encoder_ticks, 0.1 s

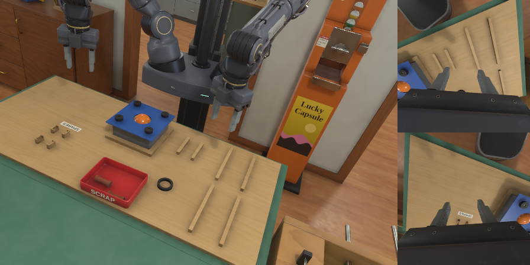R joints 45 23 45 95 -39 72 -1, 447 -340 164, 0 0 -100, -22 98 0, 59. L joints -9 40 5 74 -25 72 -15, 554 147 164, 0 0 -100, 61 80 0, 60. Torso joints 537. Base. Camera 1283 116 634, -81 -3 -59, -17 97 18
2564,2313,2564,3130,1608,2863,2034,59,1946,2505,2111,2888,1769,2872,1874,60,537,0,0,2048

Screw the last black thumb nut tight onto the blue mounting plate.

done
